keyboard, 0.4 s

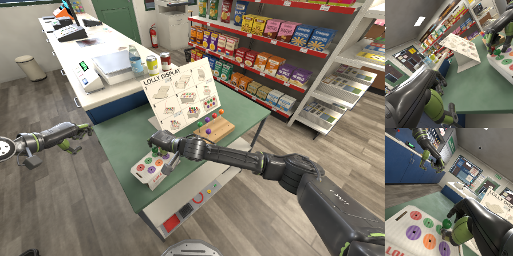R -152 509 368, -41 89 22, -71 -46 54, 18, tips 15 24 124, 15 71 125, 6 43 70, -10 41 60, -22 39 54. L -403 456 365, 18 93 33, -44 37 -82, 28, tips 16 -17 107, 16 -77 108, 6 -44 74, -10 -41 66, -22 -39 59. Base. Camera 1382, 0 72 69, 100 0 0

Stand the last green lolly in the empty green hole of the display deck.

R> d20 r37 q1 middle 0 0 1 ring 0 1 0 little 0 -1 1
